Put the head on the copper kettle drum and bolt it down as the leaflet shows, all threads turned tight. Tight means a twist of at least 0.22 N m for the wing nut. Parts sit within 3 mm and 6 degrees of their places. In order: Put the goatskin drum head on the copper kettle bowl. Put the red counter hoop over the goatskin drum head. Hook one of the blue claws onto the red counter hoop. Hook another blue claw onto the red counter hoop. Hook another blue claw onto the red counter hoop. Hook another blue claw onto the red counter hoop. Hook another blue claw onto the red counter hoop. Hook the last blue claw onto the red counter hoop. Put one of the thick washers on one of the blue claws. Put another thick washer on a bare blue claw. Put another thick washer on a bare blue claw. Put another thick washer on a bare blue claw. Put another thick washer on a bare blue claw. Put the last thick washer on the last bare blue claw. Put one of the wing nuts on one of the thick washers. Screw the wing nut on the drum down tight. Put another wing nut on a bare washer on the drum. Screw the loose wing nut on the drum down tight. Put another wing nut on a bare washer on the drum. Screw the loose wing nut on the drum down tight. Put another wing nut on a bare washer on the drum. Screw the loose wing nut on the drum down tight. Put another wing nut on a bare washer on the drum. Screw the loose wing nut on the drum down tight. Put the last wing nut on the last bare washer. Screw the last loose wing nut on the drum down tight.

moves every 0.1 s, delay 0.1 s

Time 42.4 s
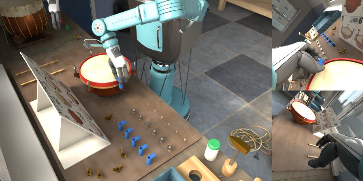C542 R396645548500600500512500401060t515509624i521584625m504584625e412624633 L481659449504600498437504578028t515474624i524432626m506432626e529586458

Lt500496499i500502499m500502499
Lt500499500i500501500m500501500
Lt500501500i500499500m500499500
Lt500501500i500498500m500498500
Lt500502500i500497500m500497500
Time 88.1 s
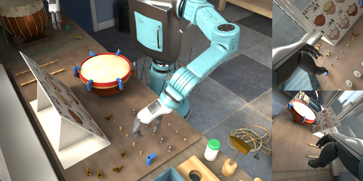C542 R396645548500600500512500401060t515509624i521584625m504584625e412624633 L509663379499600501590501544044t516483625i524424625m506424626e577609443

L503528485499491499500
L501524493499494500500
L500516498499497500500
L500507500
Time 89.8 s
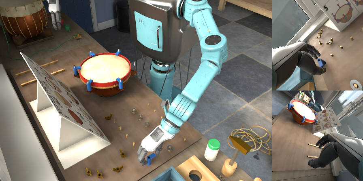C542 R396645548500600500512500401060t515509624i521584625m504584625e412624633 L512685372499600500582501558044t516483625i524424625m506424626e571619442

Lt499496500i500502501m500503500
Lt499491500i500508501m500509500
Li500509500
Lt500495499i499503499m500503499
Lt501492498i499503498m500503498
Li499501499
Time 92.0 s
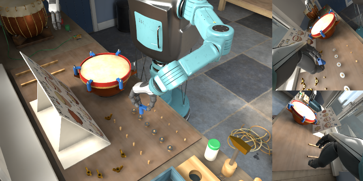C542 R396645548500600500512500401060t515509624i521584625m504584625e412624633 L505657409500600499581500441028t515474624i523432625m507432625e572609442

L493493532501534500500
L493493531501534499500e480494501
L494494531500534499500e480494500
L494493531500534500500e482493501
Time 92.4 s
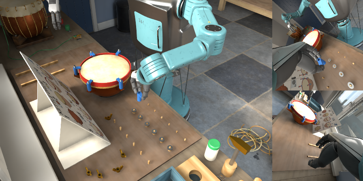C542 R396645548500600500512500401060t515509624i521584625m504584625e412624633 L503654422499600500543500410028t515474624i523432625m507432625e564608442

L494493531500534500500
L494491532501534499500
L493491532501534499500
L493490532500534500500e481492503
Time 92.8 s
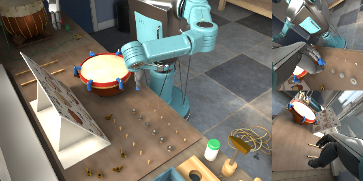C542 R396645548500600500512500401060t515509624i521584625m504584625e412624633 L501651436500600500494500400028t515474624i523432625m507432625e557606443

L494490532500534500500e482483505
L494488533500534500500e481477507
L493487534500534500500e480475509
L493486536500533500500e480470512
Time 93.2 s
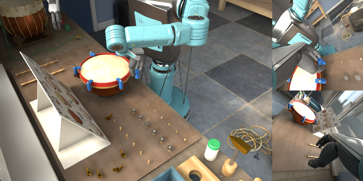C542 R396645548500600500512500401060t515509624i521584625m504584625e412624633 L498646449500600500446500416028t515474624i523432625m507432625e549599445

L493484537501533499500e478472514
Re500500500 L493483539500532499500e479473516
L493486539500531500500e480475517
L494496535501527500500e482484514
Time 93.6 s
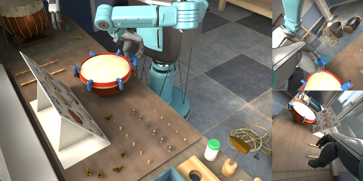C542 R396645548500600500512500401060t515509624i521584625m504584625e413624633 L496640465501600500413500451028t515474624i523432625m507432625e540588451

L495507529501521500500
L497515517500514500500
L499517506500508500500
L500511501
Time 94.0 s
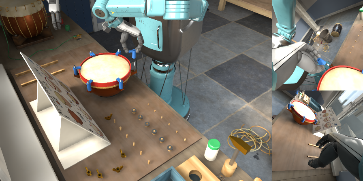C542 R396645548500600500512500401060t515509624i521584625m504584625e412624633 L494641477501600500402501482028t515474624i523432625m507432625e533584455

L500504500501501500500
hold
hold
L499502500499500498500
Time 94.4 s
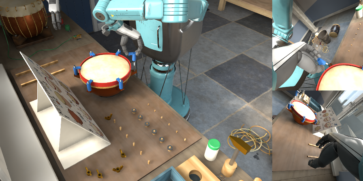C542 R396645548500600500512500401060t515509624i521584625m504584625e412624633 L494644477501600501401501485028t515474624i523432625m507432625e533586455

L499505500499500496500
L499506500500500496500
L500506500
L501505500
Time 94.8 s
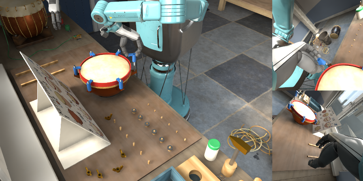C542 R396645548500600500512500401060t515509624i521584625m504584625e413624633 L494646477505600500401505485028t515474624i523432625m507432625e531588456

L500506500
L500510500e498503500
L500515500t499493499m500503500e497504500
L500518500
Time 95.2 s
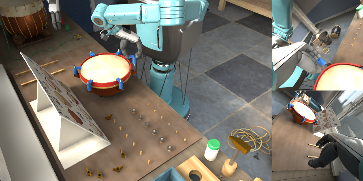C542 R396645548500600500512500401060t515509624i521584625m504584625e413624633 L494649477505600500401505485028t515474624i523432625m507432625e530589455

L500520500
L500516500
L500512500
L500507500
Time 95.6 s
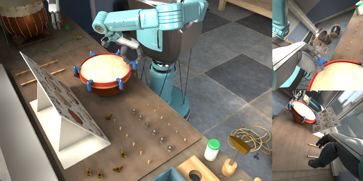C542 R396645548500600500512500401060t515509624i521584625m504584625e412624633 L494657477505600500401505485028t514474624i523432625m507431626e529593455

L500504500
hold
hold
hold
